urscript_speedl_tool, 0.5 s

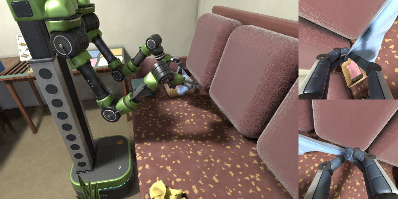R 203 448 795, 86 47 19, 38 -37 -85, 0, tips 0 -2 143, 12 1 146, -12 2 147. L 168 449 1024, 82 52 25, -36 79 -50, 0, tips 0 9 144, 12 -8 146, -12 -8 146. Base. Camera 1454, -3 55 84, 100 5 0

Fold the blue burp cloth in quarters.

speedl(in_tool([0.000, 0.000, 0.000, 0.00, 0.00, 0.00]), a=5) # right
rq_move(255) # right
set_thumb([0.000, 0.000, 0.000]) # right
set_index([0.000, 0.000, 0.000]) # right
set_middle([0.000, 0.000, 0.000]) # right
speedl(in_tool([0.000, 0.000, 0.000, 0.00, 0.00, 0.00]), a=5) # left
rq_move(255) # left
set_thumb([0.000, 0.000, 0.000]) # left
set_index([0.000, 0.000, 0.000]) # left
set_middle([0.000, 0.000, 0.000]) # left
set_base([0.000, 0.000, 0.000])
